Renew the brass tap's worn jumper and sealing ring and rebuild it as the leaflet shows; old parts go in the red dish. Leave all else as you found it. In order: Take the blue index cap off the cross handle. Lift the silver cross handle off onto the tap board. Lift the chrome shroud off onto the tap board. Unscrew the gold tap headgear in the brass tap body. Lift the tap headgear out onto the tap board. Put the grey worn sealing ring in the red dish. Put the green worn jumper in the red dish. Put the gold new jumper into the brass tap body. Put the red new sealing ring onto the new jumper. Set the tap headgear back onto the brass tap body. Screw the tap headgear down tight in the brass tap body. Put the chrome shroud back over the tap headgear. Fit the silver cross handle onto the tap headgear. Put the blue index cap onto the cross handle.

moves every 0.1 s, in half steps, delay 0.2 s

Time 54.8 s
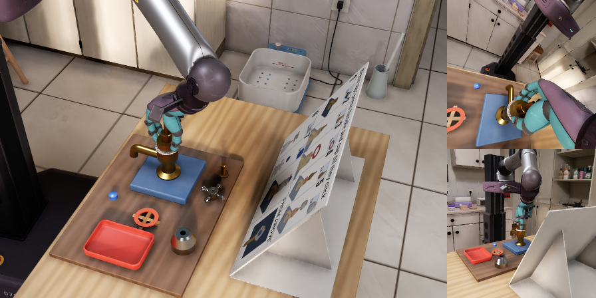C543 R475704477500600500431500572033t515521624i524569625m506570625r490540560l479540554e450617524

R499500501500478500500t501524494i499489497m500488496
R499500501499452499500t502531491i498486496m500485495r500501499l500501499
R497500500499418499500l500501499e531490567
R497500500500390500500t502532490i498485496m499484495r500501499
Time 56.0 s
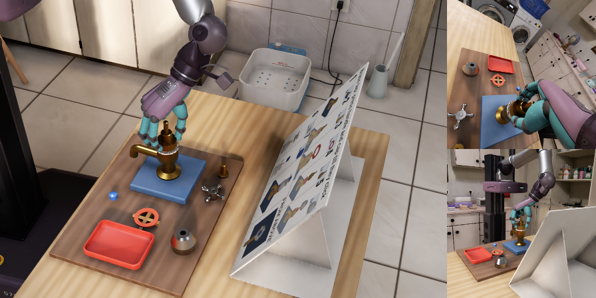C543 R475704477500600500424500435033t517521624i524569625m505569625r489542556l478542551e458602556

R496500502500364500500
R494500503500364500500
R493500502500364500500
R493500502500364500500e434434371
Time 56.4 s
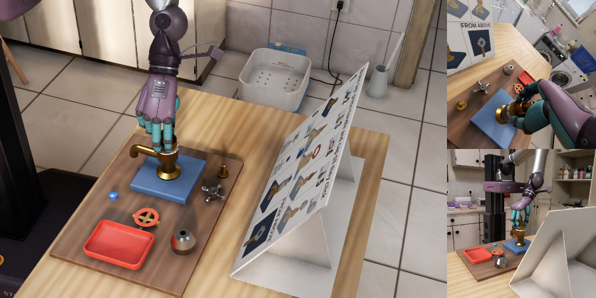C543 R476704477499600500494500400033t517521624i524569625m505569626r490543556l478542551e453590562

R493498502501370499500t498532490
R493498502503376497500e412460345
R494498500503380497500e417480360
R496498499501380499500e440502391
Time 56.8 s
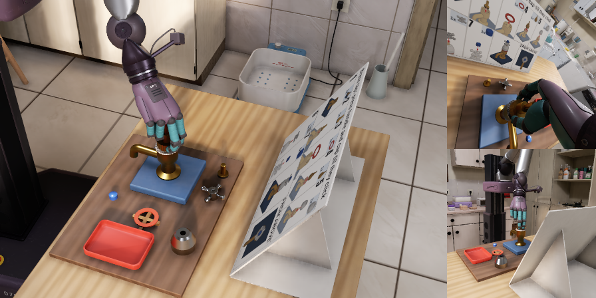C543 R476704477499600499567501426033t516521624i524569625m505570626r490543556l478542551e443579543

R496498499501378499500
R494498497501374499500
R494498497503370500500e508558453
R494498497501366501500
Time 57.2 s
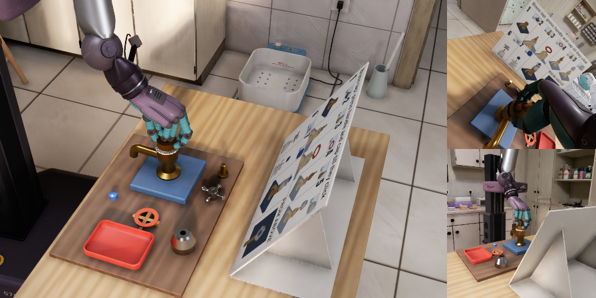C543 R476704478500600499598500479033t515521625i524569625m505570626r490543556l478542551e433577523

R494498497501364501500
R496498496501364501500
R496498496501364501500
R496498496501364501500
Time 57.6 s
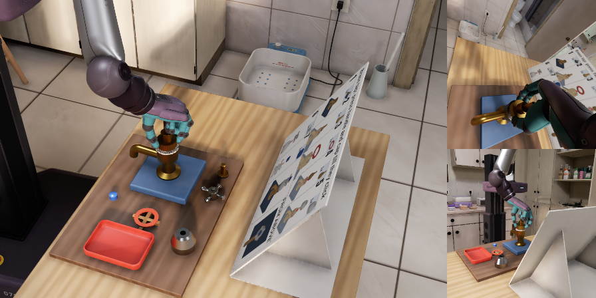C543 R475704478500600499578500563033t515521624i524569625m505570626r490543556l478542551e435588516

R497498497501364501500
R497498497501364501500
R499498499499364501500
R499498499499364501500
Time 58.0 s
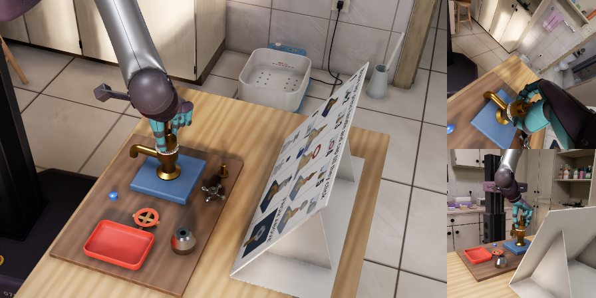C543 R475704478500600500508500600033t515521624i524569625m505570626r490543556l478542551e440602513

R500496500499376501500e553544563
R500496500500396503500e552536573
R500496500500426503500
R500496500500458500500e524512541
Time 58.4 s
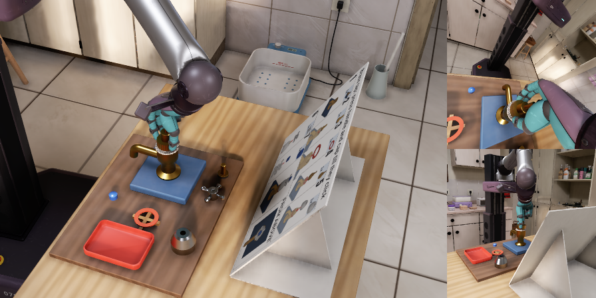C543 R475704477501600500443500582033t514521624i524569625m505570626r490543556l478542551e447612519

hold
Rm501483493
hold
hold
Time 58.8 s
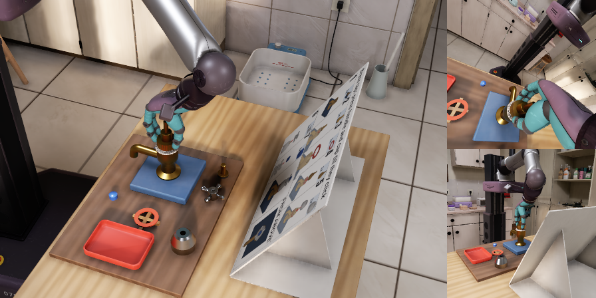C543 R475704477500600500419500559033t514521624i524569625m505570626r490543556l478542551e452616527

R499498501t500518496i499492498m499490497
R499500501t500502500i500499500m499499500
Rt500498500i500502500m499502500
R499502501t500497500i499504500m499504500
Rt500493499i499509499m500508499r500499502l500499501
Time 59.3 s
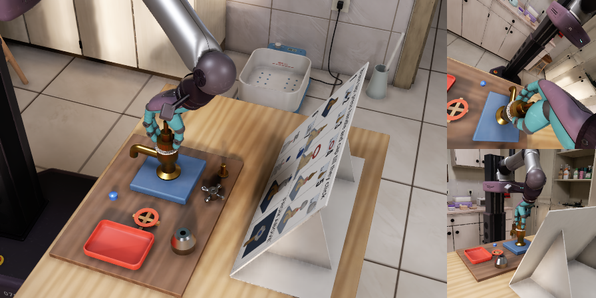C543 R475704477500600500419500559035t514520625i525570626m507571626r490543556l478542551e452616527

R499504501500502500500t501493499i499509499m500507499r500498504l500498503
R497504500500522500500t501497500i500506500m500504499r501497505l501498505
R497502500500548500500i500501501r500499506l501499503
R496502499500582500500
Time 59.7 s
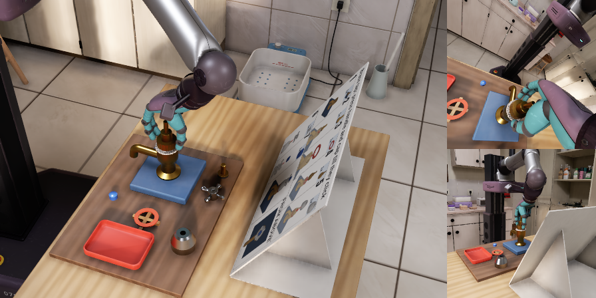C543 R475704477500600500419500559049t514514624i524578625m506578626r490542558l478541553e452616527

R497500500500610500500t500501500i500499500r500500504l500500502
R497500500500626500500r500500502l500500503
R499500501501634499500r500500502l500500502e466442466
R499500501501636499500l500500502
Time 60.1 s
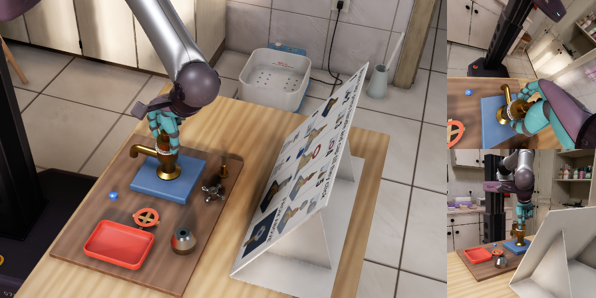C543 R475704477500600499458500591049t515514624i524579626m506579625r490540564l478540557e449616521

R499500501500636497500
R497500500500636500500
R497500503500636500500l501499501
R496500502500636500500
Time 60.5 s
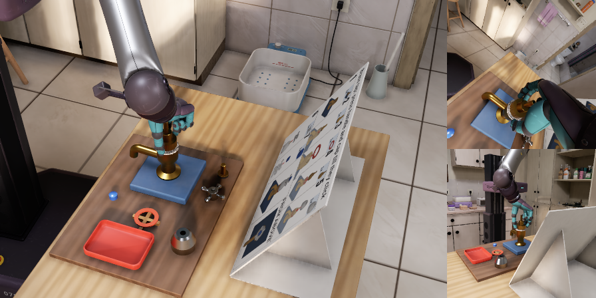C543 R475704477500600500536500593049t515514624i524579625m506579625r490540566l478540559e444605517

R497500503499634499500
R496500502499634499500
R496500502499634499500
R496500499497636500500
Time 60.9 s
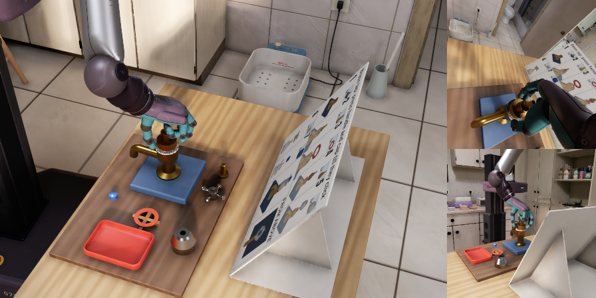C543 R476704477500600500592500538049t515514624i524579625m506579625r490540566l479539560e442592523

R496502502499636501500
R494502503499634501500e522472594
R493502505499634501500
R494502503499634501500
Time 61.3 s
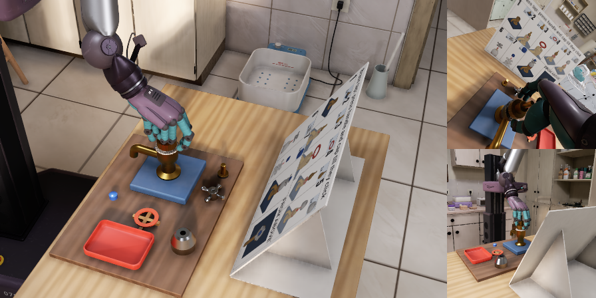C543 R476704477500600500591500459049t515514624i524579625m506579625r490540566l479539560e442582533

R497500503499636501500
R499500504499636501500
R500502506499634501500e534542567
R500502506499634501500
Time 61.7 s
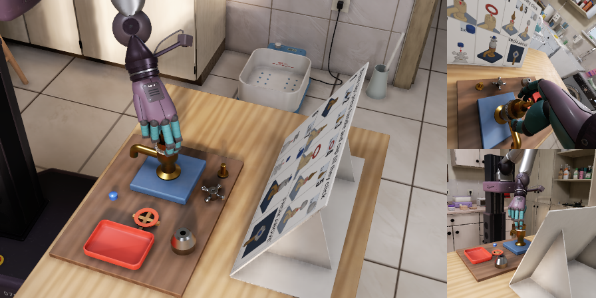C543 R475704476500600500534500406049t515514624i524579625m506579625r490540566l479539560e447581550

R500502503499634501500
R500500503499634501500
R500502503500634503500e525572455
R500502503501634501500
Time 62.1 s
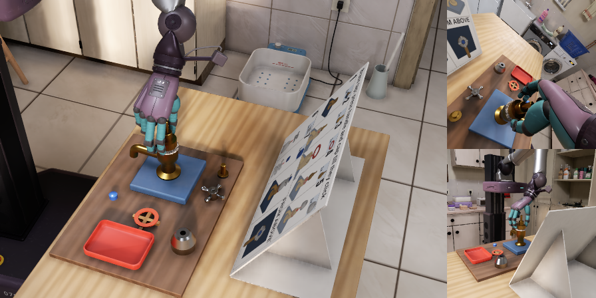C543 R475704477501600500465500406049t515514624i524579625m506579625r490540566l479539560e452589558

R500502500501636501500
R500502500501634501500
R500502500501634501500
R499502501503634500500
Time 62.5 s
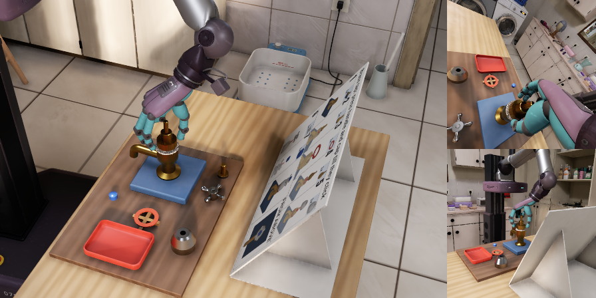C543 R475704477501600499408500461049t515514624i524579625m506579625r490540566l479539560e456601549

R497502500501630499500
R497500500501612499500
R497500500503586500500e478528447
R499500499503552500500
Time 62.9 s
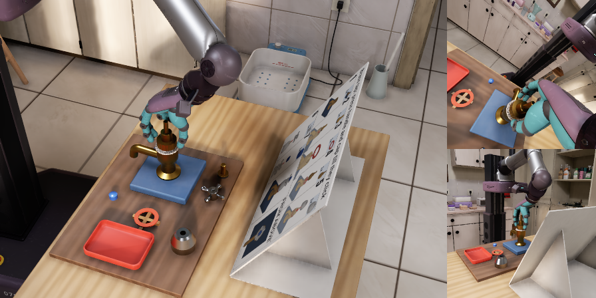C543 R475704477500600499412501547049t515514624i524579625m506579625r490540566l479539560e453612531

hold
R499502499500508500500
Rt500505500i500495500m500495500
hold
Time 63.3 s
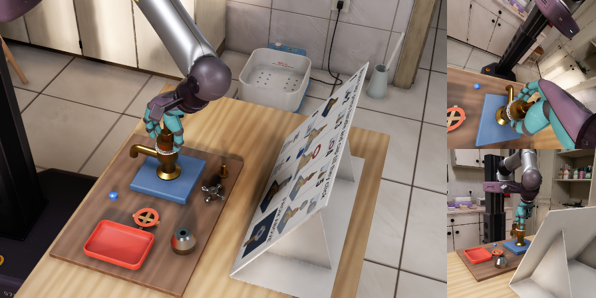C543 R475704477500600500430500572049t515514624i524579625m506579625r490540566l479539560e450616524

R499500501t500505500i500495500m500495500
Rt500504500i500495500m500495500
Rt501500500
Rt501506499m500498499l500500499
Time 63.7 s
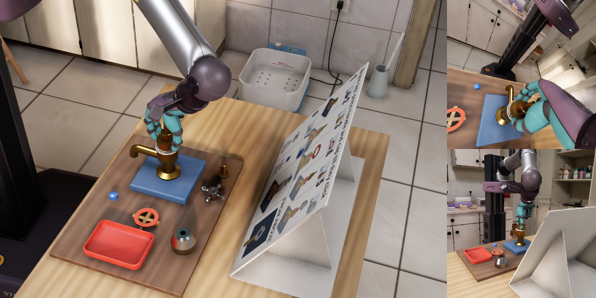C543 R475704477499600500431500572040t515519624i524574625m506574625r490540566l479539560e450616523

Rt501518496i499493498m500494498r500500497l500500498
Rt502530492i498488497m500489496l501500497
Rt502530491i498487496m500488496r500500497
Rt503530491i498485496m500486496r500500497l501501497
Rt502528492i499486497m500487496
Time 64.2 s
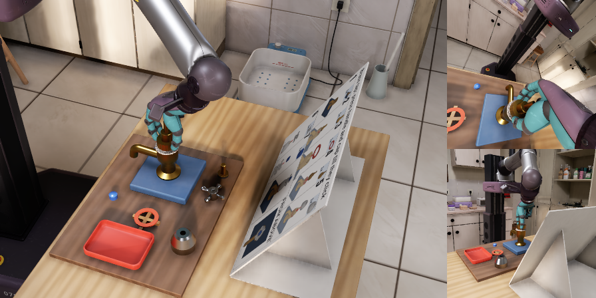C543 R475704477499600500431500572034t515521624i524570625m506571625r490540564l479539558e450616524

Rt502525493i499487497m500488496r500500497l500500498
Rt502522494i499490497m500491497r500500497l500500498
Rt501517496i499493498m500493498l500500498
R497500500500496500500r500501498l500501498
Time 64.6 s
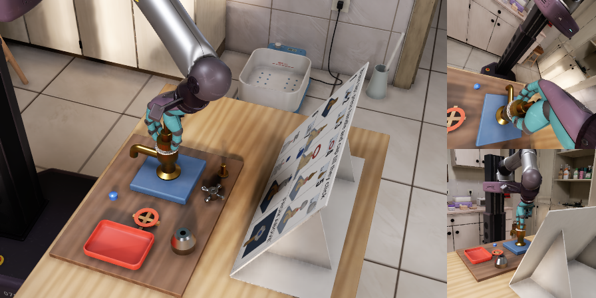C543 R475704477499600500431500572033t515522624i524570625m506571625r490540561l479540555e450616524

R497500500500476500500t502527492i498487497m500488496
R497500500500452500500t503531490i498485496m500486495r500501499l500501499
R497500503500416500500t503532490i498484496m500485495r500501499l500501499
R499500501500388500500e536476593
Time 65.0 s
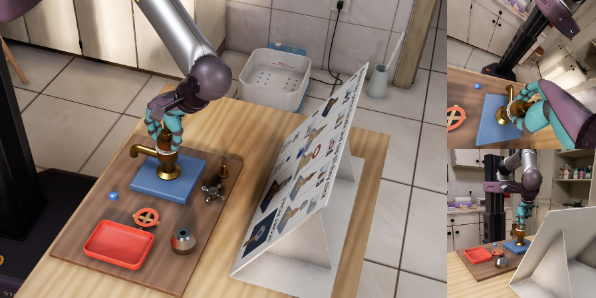C543 R475704477500600500428500569034t515521624i524570625m506571625r490541558l479540553e451616524

R497500503500370500500r499501499l500501499
R497500500500364500500
R497500500500362500500
R497498500499360501500
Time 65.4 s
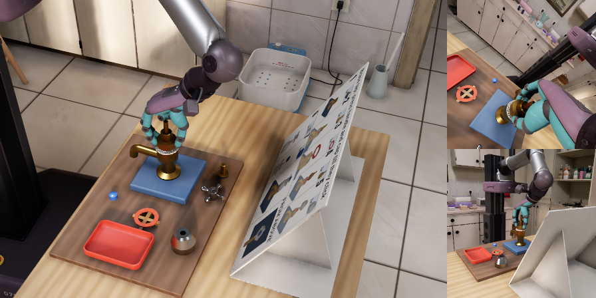C543 R475704477500600500402500518033t516521624i525569625m506570625r490542557l478541552e456612537

R496498502499360501500
R496498502499362501500
R496498502499362501500
R496498502500362500500
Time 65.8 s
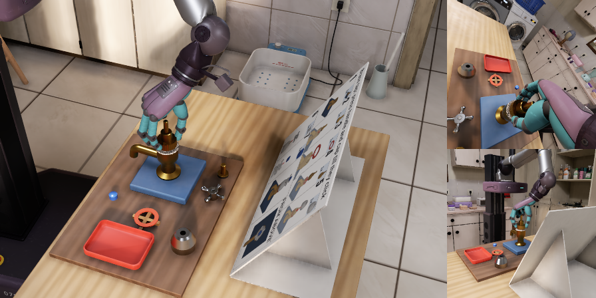C543 R475704477500600500420501440033t516521624i524569625m506570625r490542557l478542551e457601556

R496498502499362499500t500533489r500501499
R494500500499362499500
R494500500499362499500
R494500500501362499500e431438363
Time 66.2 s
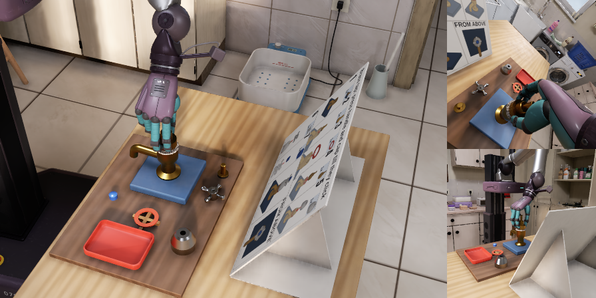C543 R475704477499600501490501401033t517521625i525569625m506570625r490542556l478542551e452588560

R496498502501370499500
R496498502503376497500
R497498500503382497500e424486370
R496498499503382497500
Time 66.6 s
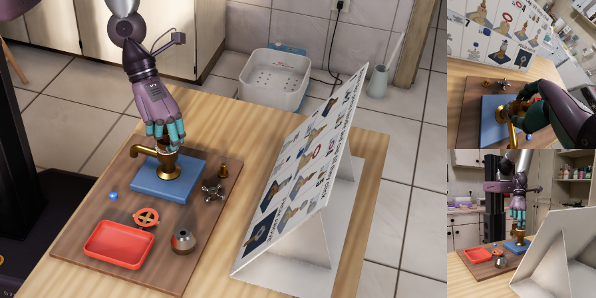C543 R476704477499600499558500418033t517522624i525570625m506570625r490543556l478542551e442578541

R496498499501378499500e473528426
R496498499501372499500
R496498499503368500500e517564458
R496498499501364501500
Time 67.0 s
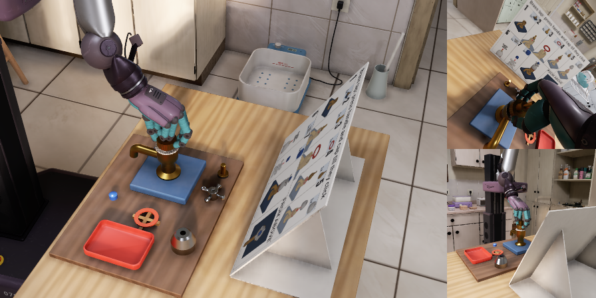C543 R476704477500600499599500485033t516522624i525570625m506570625r490543556l478542551e432578522

R496498499501362501500
R496498499501362501500
R496498499501362501500
R497498497501362501500
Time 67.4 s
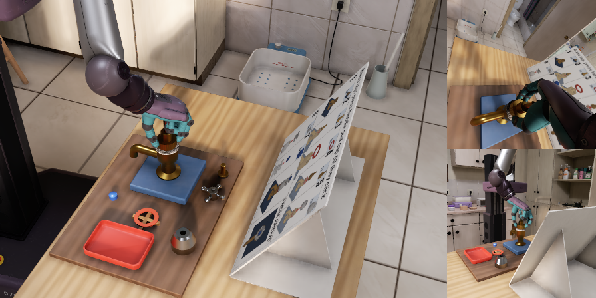C543 R475703477500600499579501561033t516522624i525570625m506570625r490543556l478542551e436589516

R497498497501362501500
R499498499500364503500
R499496499500364503500
R497498500499364501500e552550556
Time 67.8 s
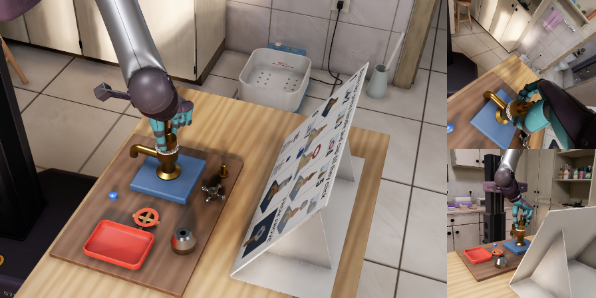C543 R475703477501600500508500600033t515522624i525570625m506571625r490543556l478542551e441604513

R497498500500372500500e560540585
R499496501500392500500e557528591
R500496503500422503500e543522578
R499498501499456501500
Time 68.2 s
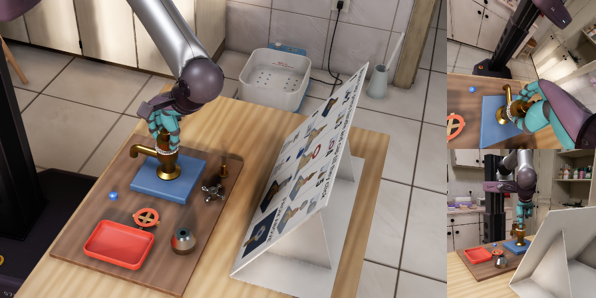C543 R475703477501600500434501575033t513522624i525569625m506571625r490543556l478542551e449613522

hold
R499498501500494500500
Rt505532489m499484494
hold
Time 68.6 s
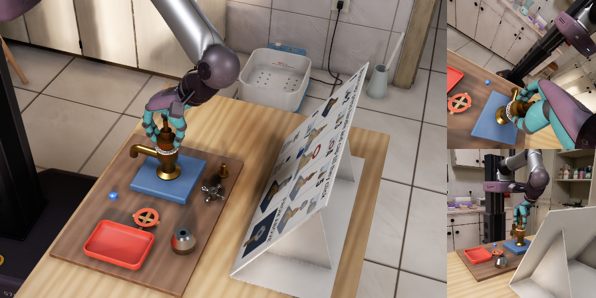C543 R475703477500600500412500548033t513522624i525569625m506571625r490543556l478542551e454616532

hold
R497494500500508500500
R497488500500522500500
R497480500500550500500
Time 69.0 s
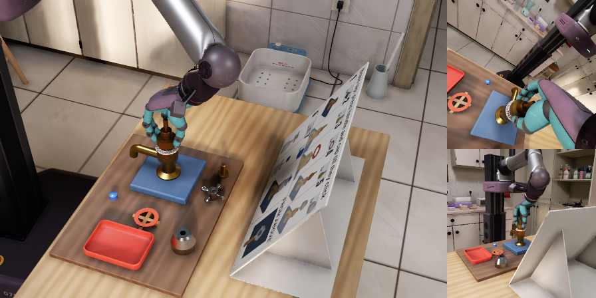C543 R475703477500600500411500547033t515522624i525570625m506571625r490543556l478542551e454616532

R499474499499578499500
R500466494499596499500
R504464490500602500500
R513474477501602499500
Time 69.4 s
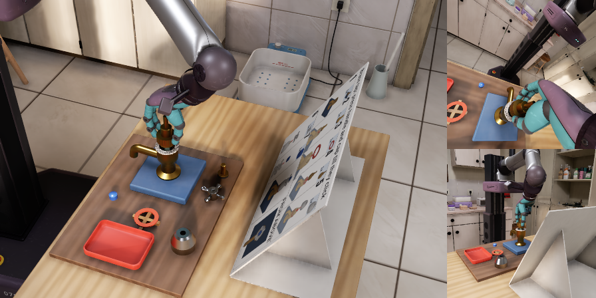C543 R475700477500600500425500567033t515522624i525570625m506571625r490543556l478542551e452615527

R521490462501600499500
R526508454501596499500
R528520449501592499500
R528528452500588497500
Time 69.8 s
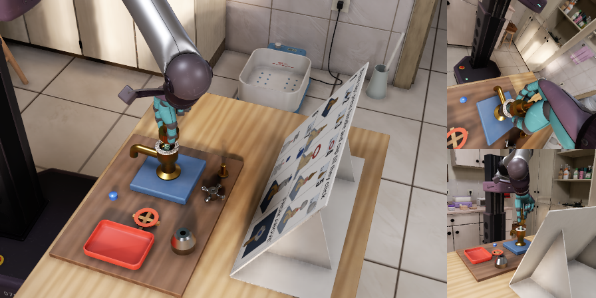C543 R477696474499600499477500597033t515522624i525570625m506571625r490543556l478542551e446613518

R526532454499584499500
R525536455499580499500
R525538455499576499500
R525540455499572499500
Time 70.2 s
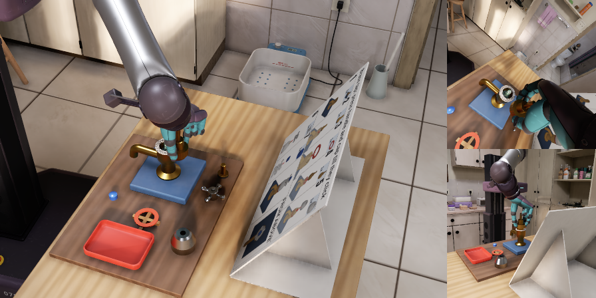C543 R482700465499600500529500596033t515522624i525570625m506571625r490543556l478542551e441616510

R525542458499568499500
R522544461499564499500
R522546461499560499500t503531490i497483495
R521548462497556497500
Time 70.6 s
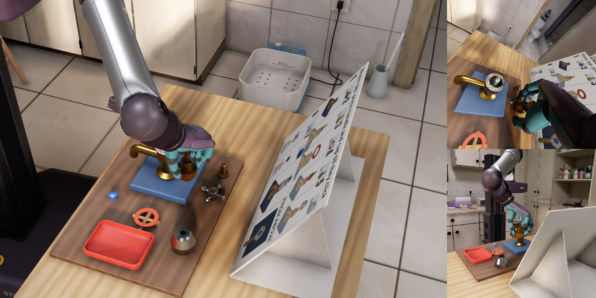C543 R487707458499600501567500574033t515522624i525570625m506571625r490543556l478542551e439619507

R521550465499552499500
R517550470499548499500e496518496
R514548473497546500500
R511544480497542500500
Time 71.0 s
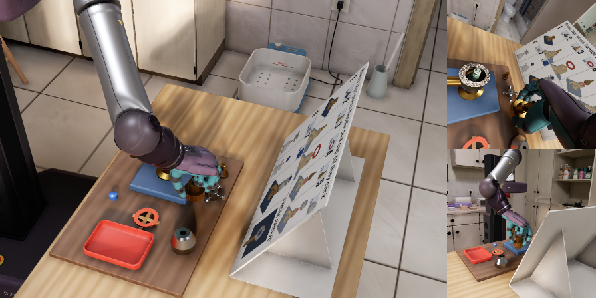C543 R491715451500600501588500547033t515522624i524570625m506571625r490543556l478542551e438622506

R508538486497538500500
R504532493499534499500
R503526497499530499500
R500520500499522499500
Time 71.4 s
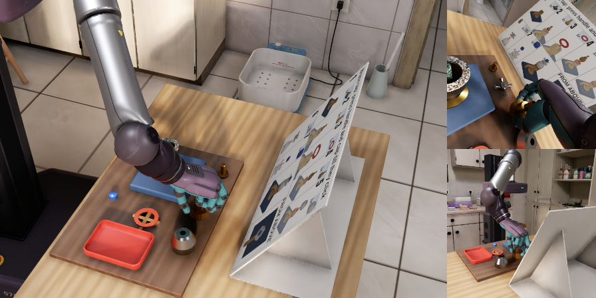C543 R493723447499600500597501523033t515522624i524570625m505571625r490543556l478542551e438625506

R500512500499514499500
hold
R499502501
hold
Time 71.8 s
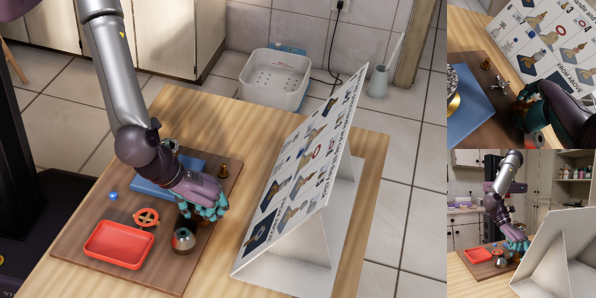C543 R494727446500600500600500508033t515522624i524570625m505571625r490543556l478542551e440625507

hold
R499502501t501517496i498492498m500492497
Rt501500500i500499500m500499500
Rt500498500i500502500m500502500
Rt500497500i500504500m500504500
Rt500493500i500509500m500509500r500499502l500499501
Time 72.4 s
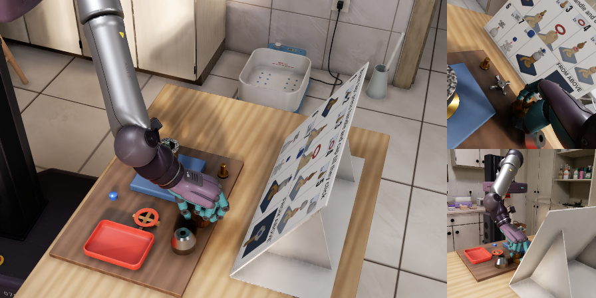C543 R494727446500600500600500507034t515521624i524570625m505571625r490543556l478542551e440625507

Rm501508500r500497503l501498505
Rt500497500i500504500m501503500r500498506l500499503
Rr500499504l501498504
R499486501t500501500l501498503
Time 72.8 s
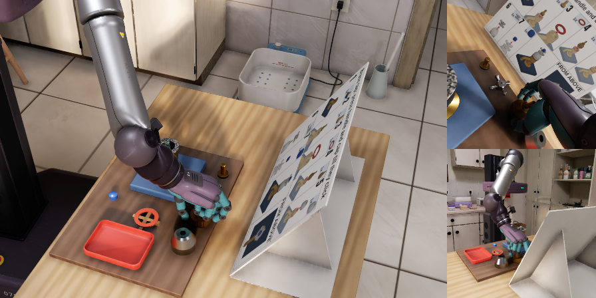C543 R494727446500600500600500507049t515514625i524578626m506579625r490541558l478541553e440625507

R499460501500502500500t500501500r500500502
R499428501500504500500t500495500i500505500m500505500r500500502l500500502
R499402501500508500500t500495500r500500502
R493386507500510500500r500500502l500500501
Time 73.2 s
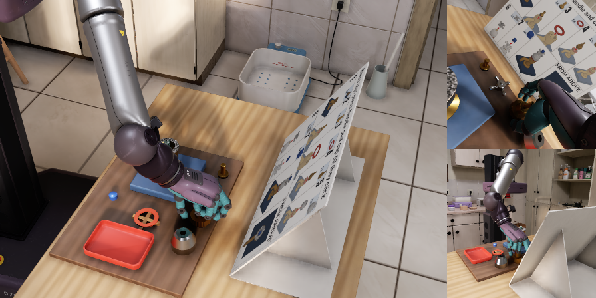C543 R494726446500600500600500507049t515514625i524579626m506579625r490540562l479539557e440623508

R488380519500510500500m500502500r500500502l501500502
R475390539500510500500r500500502
R461408562501512501500
R448434583501512501500
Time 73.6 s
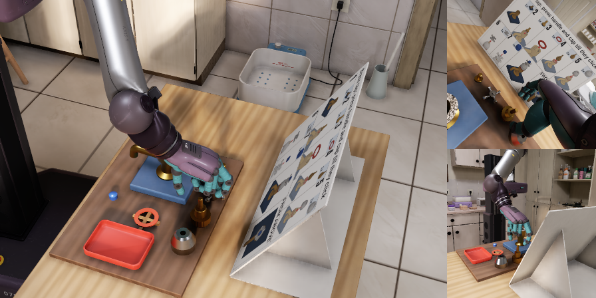C543 R493707447501600500600499502058t515510625i524584626m506583625r490540565l479538559e442608513

R439458599501512501500
R435484603499510501500
R435510603500510503500
R444532587501510501500
